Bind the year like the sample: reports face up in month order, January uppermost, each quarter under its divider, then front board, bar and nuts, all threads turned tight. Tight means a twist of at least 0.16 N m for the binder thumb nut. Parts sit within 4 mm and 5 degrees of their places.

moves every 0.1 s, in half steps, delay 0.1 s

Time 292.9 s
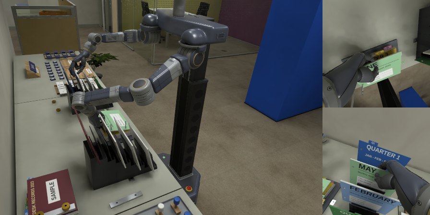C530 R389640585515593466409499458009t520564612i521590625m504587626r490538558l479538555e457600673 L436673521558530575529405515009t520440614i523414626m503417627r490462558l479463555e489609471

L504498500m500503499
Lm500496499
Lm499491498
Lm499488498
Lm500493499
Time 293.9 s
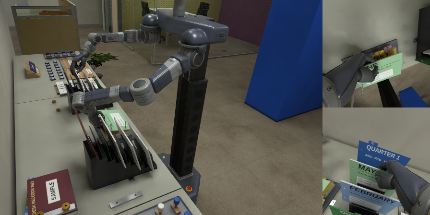C530 R389640585515593465409499458000t522568608i522580626m504579627r490538558l479538555e457600673 L436673521558530575529405515009t520439614i523416627m504414628r490462558l479463555e489609471

Rt503511488i500484498m499484496 Lm499499499
Rt503514486i499483497m499484496 Lm499498498
Rm500486496
hold
hold
R500476498 L492496494498500506500
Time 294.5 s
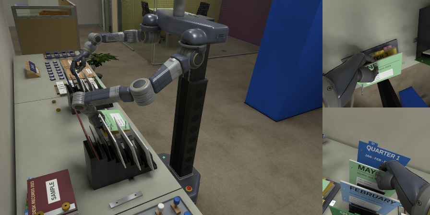C530 R389640585514593465409498458000t522567608i521577626m503576627r490538558l479538555e458600673 L436673521558530576529405515009t520439614i523416627m503415627r490462558l479463555e489609471

R496448492e476464496 L480496488494500514500e492482498
R494420482e466448493 L474494486492500516500e490480500
R498404472e460444485 L476494484492500516500
R503398462502500498500e456436481 L476492484492500518500
R509404456504498494500e450430471 L480486484490500518500
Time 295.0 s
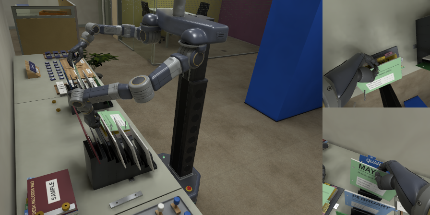C530 R388622581515593466409499458000t522566608i521578626m503574627r490538558l479538554e452591672 L430672518554541573540411521009t520439614i523416627m503414627r490462558l479463555e488605470

R525430446508498482500 L488466486488500522500
R543460441512500472500 L498442486488500528500t499502502m501500499
R553478441517500466500e445446443 L512426478486500530500t499503502m501499499
R553484443517498466500e447450435 L526420470484500530500t499503502
R553486443517498466500e449470433 L545422459484500528500
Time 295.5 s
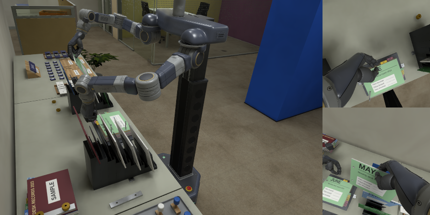C530 R396609568533591475411520458000t522567608i521577626m503574627r490538558l479538554e438573661 L428662513544560567557424530011t519441615i522417627m504414626r490462558l479463555e495597460

R553486443517498466500e445492423 L561428451488500524500t499502501
R553486443517498466500e449498421 L569434447488500522500
R553488443517498466500e455500419 L569436445488500522500
R553488443517498466500 L571436445490500520500
R553488443515498466500e479498448 L573440445490498520500e608468476
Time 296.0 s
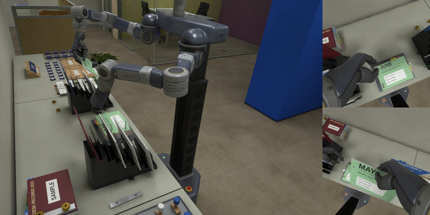C530 R412605551564577491426557464000t522567608i521577626m503574627r490538558l479538554e425569641 L444641497525578557574447541014t518444617i522417627m504413626r490462558l479463555e520584445

R553490445517498466500e475496418 L575446443488498522500e614472484
R553494445519498466500e477504412 L577454441486500522500e622486496
R553508443517498466500e481514416 L579468437486500522500e634502510
R551528445517500468500 L581480433488500524500e642516524
R543558451516500474500 L583496433486500526500e645532544
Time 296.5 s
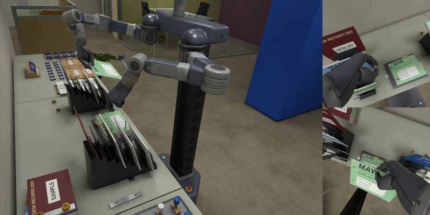C530 R428604536585553502449582474000t522567608i521577626m503574627r490538558l479538554e418569619 L464630480506588546583470547014t518444617i522417627m504413626r490462558l479463555e554579443

R533586461514500480500 L583510435486498526500e639546562
R522602472510500486500 L581522437486498524500e631554578
R512602482506502492500 L575528443486498522500
R508580490504502496500 L553530463490500514500
R506554494504500498500 L530528484496500506500
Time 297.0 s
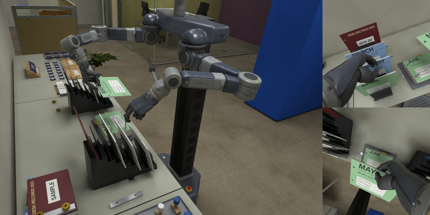C530 R435628526592539507462591484000t522567608i521578626m503574627r490538558l479538554e417583605 L484635462484593534586496551014t518444617i522417627m504413626r490462558l479463555e591591461

R502544496 L518528492498500504500e522466514
R502544496502500498500 L520528492496500504500e516390500
R504546494504500498500 L522528490496498504500e508392500
R508568490504500496500 L520536496e498448500
R508586488504500496500 L516540500e498486498
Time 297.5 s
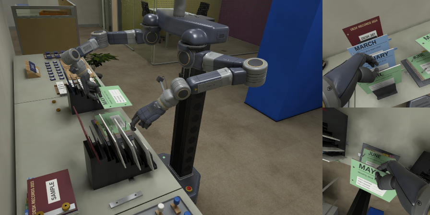C530 R436642524593537508464592487000t522567608i521578626m503574627r490538558l479538554e418590601 L489643460481593532586500551014t518444617i522417627m504413626r490462558l479463555e598579467

R508578490506500496500 L508524502e496498496
R506556492 Le496500496
R504528498
R502508504500502500500 L502498504
hold
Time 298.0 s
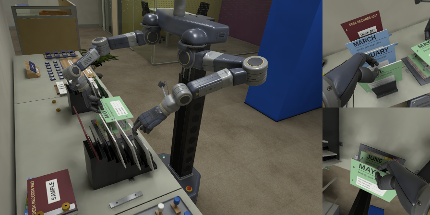C530 R437657522594534509467594490000t522567608i521578626m503574627r490538558l479538554e420599594 L491648459481593532586501551014t518444617i522417627m504413626r490462558l479463555e598577467

R500498502500500500500
hold
hold
hold
hold
R502496506 L500498504
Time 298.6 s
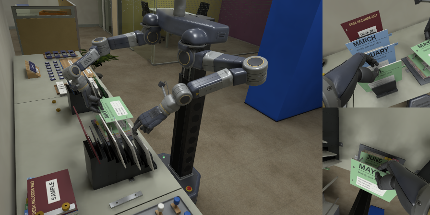C530 R437657522594534509467594490000t522567608i521578626m503574627r490538558l479538554e420599594 L491648459481593532586500551014t518444617i522417627m504413626r490462558l479463555e598577467

R500496506
L500500504
L500500504
hold
R502498504
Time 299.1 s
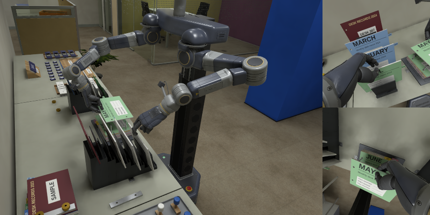C530 R437657522594534509467594490000t522567608i521578626m503574627r490538558l479538554e420599595 L491648460481593532586500551014t518444617i522417627m504413626r490462558l479463555e598577467

R502500504
R500504504496500500500
R500508504494500502500
R500508506494500502500
R500506506494500502500
R498506504494500502500
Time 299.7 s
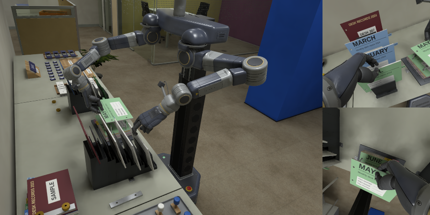C530 R437659522593535508466593487000t522567608i521578626m503574627r490538558l479538554e420600597 L491648460481593532586501551014t518444617i522417627m504413626r490462558l479463555e598577467

R498508504496500502500
R500508504496500502500
R500508504496500502500
R500512504
R502514502
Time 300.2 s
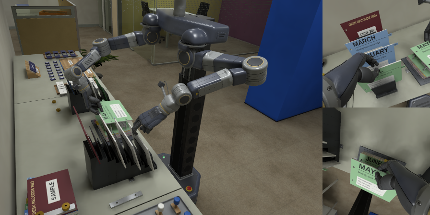C530 R436661523593537506464592483000t522567608i521578626m503574627r490538558l479538554e420601599 L491648460481593532586501551014t518444617i522417627m504413626r490462558l479463555e598577467

R502514502
R500514502
R500514502e500498494
R502510502e500498498
hold
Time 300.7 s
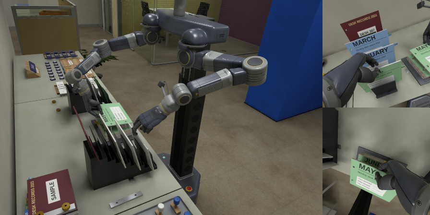C530 R436666523593537506464592483000t522567608i521578626m503574627r490538558l479538554e421603598 L491648460481593532586501551014t518444617i522417627m504413626r490462558l479463555e598577467

hold
hold
Lt502492494i499495498
Lt502492495i499494498
hold
hold
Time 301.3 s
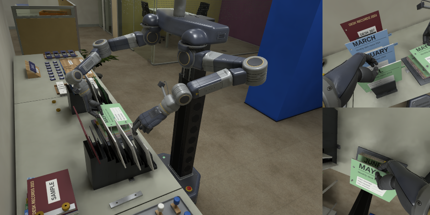C530 R436666523593537506464592483000t522567608i521578626m503574627r490538558l479538554e421603598 L491648460481593532586501551010t520438613i522413626m504413626r490462558l479463555e598577467

hold
hold
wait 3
R500512504 L504514502498500502500e492492494
R500524502 L506528502e490486490
R502526502 L506532502e490490488
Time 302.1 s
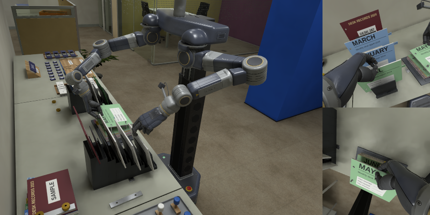C530 R436668523593537506464592483000t522567608i521578626m503574627r490538558l479538554e421604598 L491650460480593531586501551009t520436612i522411625m504413626r490462558l479463555e597577466

R502522502 L506528502e488494488
R500512502500502502500 L506524504e490498490
L506522506e488500490
L504522506e492500490
L504520504e490510492
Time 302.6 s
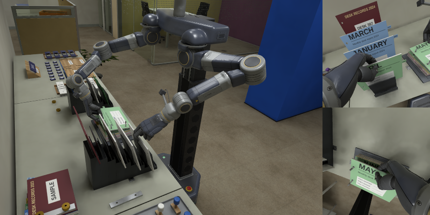C530 R436672523592538505463591483000t522567608i521578626m503574627r490538558l479538554e422606597 L492658460480593531586502551009t520436612i522411625m504413626r490462558l479463555e595575464

L502510502e498506496
Le498504498
hold
hold
Rt499498502i500507500m500508500r500500501
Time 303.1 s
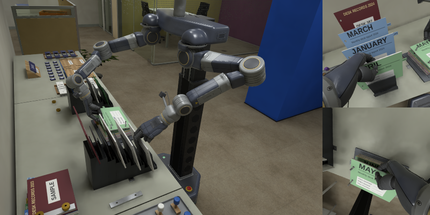C530 R436672523592538505463591483000t522567608i521578626m503574627r490538558l479538554e422606597 L492660460480593531586502551009t520436612i522411625m504413626r490462558l479463555e594576463

Rt498497503i500518499m500515500
Rt497495504i500519499m500515500
Rt499497502i500519497m499515499
Rt500500499i500507499m500503500
Rt501502498i500495501m499497500
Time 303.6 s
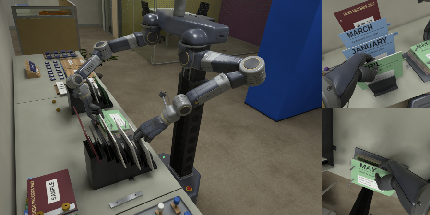C530 R436672522592538505464592483016t520563611i521599625m502590627r490538559l479538555e422606597 L492660460480593531586502551009t520436612i522411625m504413626r490462558l479463555e594576463

R500502504i500489502m500491501 L500500502
Rm500488500
Ri500493501m500493500
Ri500496500
Rm500501499
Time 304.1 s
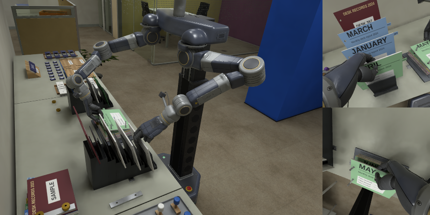C530 R436672523592538505463592483004t521565609i521588627m502581627r490538559l479538555e422606597 L492660460480593531586502551009t520436612i522411625m504413626r490462558l479463555e594577463

Rm501504499
Rm501507499 Lt502492493i499508500m500506500
Rm501507499 Li500515500m500514500
Rm500502500 Li500515500m500513500
Rm499498501 Lt501496495i500513500m500513499
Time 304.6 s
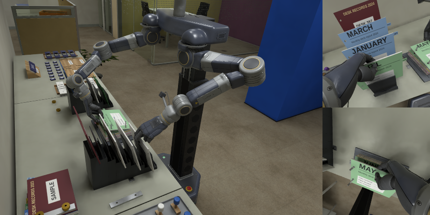C530 R436672523592538505463592483007t521565609i521587626m503587626r490538559l479538555e422606597 L492660460480593531586502551000t522431608i521419626m504420626r490462558l479463555e594576463

Rm499495502 Lt502492492i500513500m500514499
Rm499496501 Lt502489488i500514499m500514498
Rm500499500 Lt503486486
Lm500512497
Lt502486487i500512499
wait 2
R490496496496500506500 L498476500502500500500
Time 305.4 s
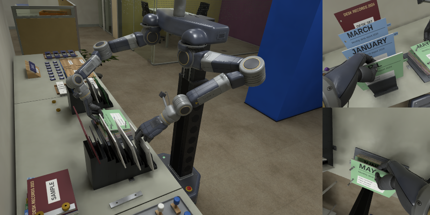C530 R436672523592538505463592483005t521565609i521587626m502584627r490538559l479538555e422606597 L492660460479593531586502551000t522433608i522422627m504423627r490462558l479463555e594577463

R478496490492500514500 L494448496
R474494488490500516500 L488420494e498458506
R474494490492500516500 L484406494502502498500e494450504
R472494490492500516500 L478416498506502488500e472444488
R474490492490500518500 L476438502512500478500e454456471
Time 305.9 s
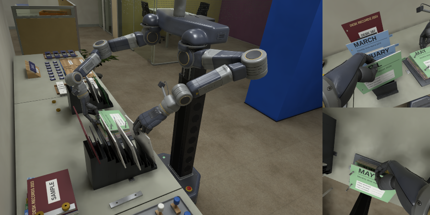C530 R431672520589546503455587478005t521565609i521587626m502584627r490538559l479538555e421604597 L490647459480593532586502551000t522433608i522422627m504425627r490462558l479463555e595568465

R480470498490500522500 L474460504516500470500e449482459
R488446508488500526500t499496504m501501499 L478476506517500468500e439506453
R492428520484500528500t499494506m502502499 L480482508517500468500e435502455
R491418536484500530500t498493506 L480484512517500468500e429502457
R491422558486500528500t499495504m501501499 L474484520517500466500e419510455
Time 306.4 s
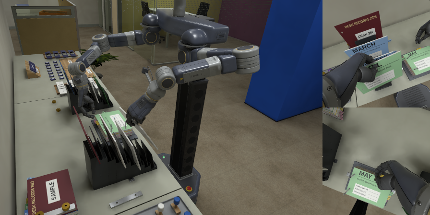C530 R425662519575566497437571468009t520562613i521586626m503585626r490538559l479538555e418595607 L484634459505589545583471548000t522433608i522422627m504425627r490462558l479463555e580563455

R491428576488500522500t499497502 L468486527517500466500e411516457
R493434584490500518500 L457488541519500466500e401518460
R495436586492500518500 L449492553519502468500e391522466
R495438588492500518500 L441496567516502470500
R495440590490500518500 L437498581516502472500
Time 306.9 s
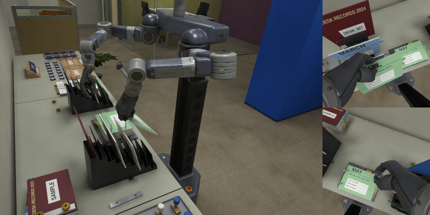C530 R421643539558580488423551462014t519557617i521586626m504586625r490538559l479538555e421582634 L475631469531574560568439540000t522433608i522422627m504425627r490462558l479463555e556567444

R492448594490500518500e558482601 L435500587514502476500
R492456596490500520500e570486599 L435502589512500480500
R494468600490500522500e586500601 L437504589510500484500
R492480604490498522500e600514596 L439506589510502486500
R492496604490500522500e613530588 L439516587512502484500
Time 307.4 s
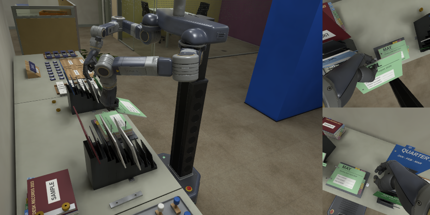C530 R418630564542589479414530458014t519557617i521586626m504586625r490538559l479538555e440578663 L457631492546557568553421530000t522433608i522422627m504425627r490462558l479463555e524570445

R492512602490500522500e621546572 L441528585514500484500
R492524600490500520500e629554560 L447546575514500484500
R496532594490500520500e625556538 L455564565514500486500
R501536568492500514500e594544520 L471566548512500488500
R505536540496500508500e552488511 L484556528510500492500
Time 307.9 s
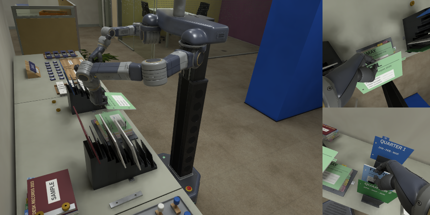C530 R415634591523592470410508456014t519557617i521586626m504586625r490538559l479538555e474590682 L441641514555540573541411519000t522433608i522422627m504425627r490462558l479463555e498582455

R508540526498498506500e518400508 L490554518508500494500
R508542524500500506500e500380502 L492552518508500494500
R508544520e496440498 L494550516508500496500
R508534510e494492498 L496534512504500498500
L500512506
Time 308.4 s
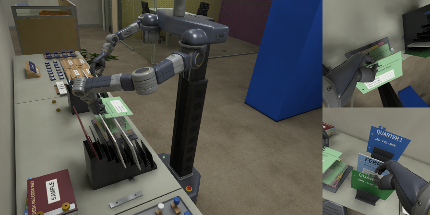C530 R416646599518593468410502456014t519557617i521586626m504586625r490538559l479538555e481575683 L437655521558530576534407510000t522433608i522422627m504425627r490462558l479463555e491594463

L502500500500498500500
hold
hold
hold
hold
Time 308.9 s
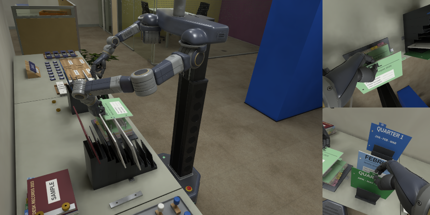C530 R416648600518593467410502456014t519557617i521586626m504586625r490538559l479538555e481575683 L437657522557529577534406510000t522433608i522422627m504425627r490462558l479463555e490595464

R502500498 L504498496
hold
hold
R504498498
hold
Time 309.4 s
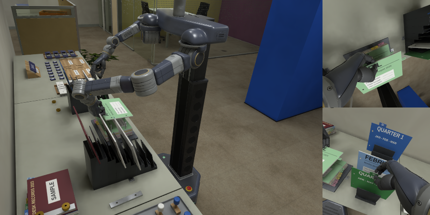C530 R416648600518593467410502456014t519557617i521586626m504586625r490538559l479538555e481575683 L437657521557529577534406510000t522433608i522422627m504425627r490462558l479463555e490595463

L502500500
L502504498502502502500
L502510496502502504500
L502512494502500504500
L504510494504500504500
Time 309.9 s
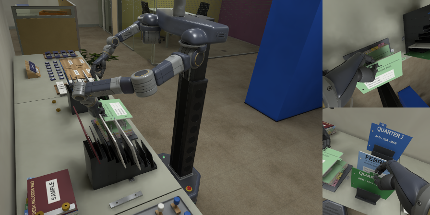C530 R416648600518593467410502456014t519557617i521586626m504586625r490538559l479538555e481575683 L437659521557530576536407509000t522433608i522422627m504425627r490462558l479463555e490596464

L504510496
L502512498502500504500
R502498500 L502512500
L504512500
L504512500
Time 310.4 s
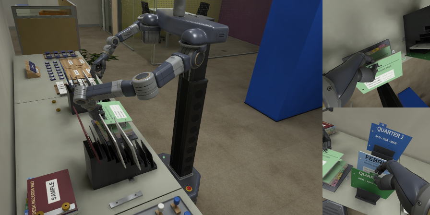C530 R416648599518593467410502456014t519557617i521586626m504586625r490538559l479538555e481575683 L437662520556530577538408507000t522433608i522422627m504425627r490462558l479463555e492598463

L502512498
L502512498
L504512500
hold
hold
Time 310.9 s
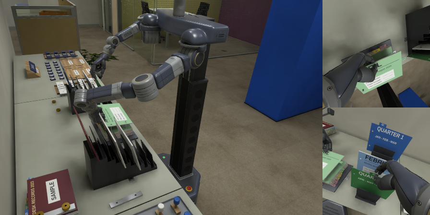C530 R416648600518593467410502456014t519557617i521586626m504586625r490538559l479538555e481575683 L437666520556530577538408507000t522433608i522422627m504425627r490462558l479463555e491601464

Rt500501500i500502500
Rt502508495i500503499
hold
hold
hold
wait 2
